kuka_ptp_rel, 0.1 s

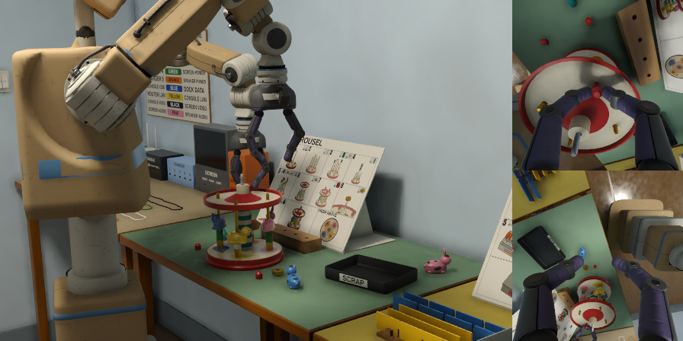R joints 135 6 -119 99 -59 40 5, 370 -109 1111, 0 0 -100, -100 4 0, 37, tips 0 -27 145, 0 27 146. L joints 111 36 -124 93 -68 14 -38, 424 318 964, 0 1 -100, 100 -6 0, 9, tips 0 12 144, 0 -13 145. Torso joints 550. Base. Camera -39 -1503 1356, 25 95 -18, 96 -26 -3

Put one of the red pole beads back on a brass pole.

R: PTP_REL {A1 -0.01, A2 -0.02, A3 -0.02, A4 -0.05, A5 0.00, A6 0.02, A7 -0.03}
R: GRIP(37.7)
L: PTP_REL {A1 -0.19, A2 -0.01, A3 -0.03, A4 -0.06, A5 0.13, A6 -0.13, A7 -0.02}
L: GRIP(0.0)
